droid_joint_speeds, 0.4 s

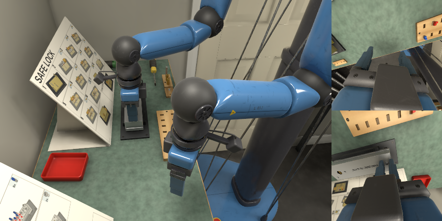R joints -34 13 84 0 -97 -143, 443 29 75, 0 0 -100, 5 100 0, 16. L joints 16 -15 121 0 -107 -45, 330 286 114, 0 0 -100, -49 -87 0, 75. Torso joints 828. Base. Camera 419 570 575, -11 -74 -67, -99 13 2

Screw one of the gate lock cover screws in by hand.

[0.00, -0.01, 0.01, 0.00, 0.00, 0.01, 1.00, 0.00, 0.00, 0.00, 0.00, 0.00, 0.00, 0.20, 0.000, 0.000, 0.000, 0.000]
